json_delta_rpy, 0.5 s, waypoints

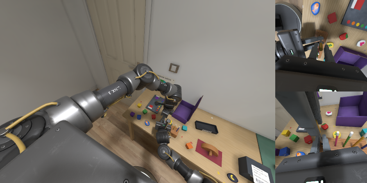R 560 27 107, 85 15 -50, 18 -98 0, 11. L 564 28 166, 0 0 -100, 99 -11 0, 22. Base. Camera 122 38 828, 63 33 -70, 47 -88 0

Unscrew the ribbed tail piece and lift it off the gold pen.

{"right": {"position": {"x": -0.1, "y": -0.2, "z": -0.4}, "rotation": {"roll": -0.4, "pitch": 0.0, "yaw": 0.3}, "grip": 0.05}, "left": {"position": {"x": -0.5, "y": -0.6, "z": 0.4}, "rotation": {"roll": 0.0, "pitch": 0.1, "yaw": 17.9}, "grip": 0.06}}
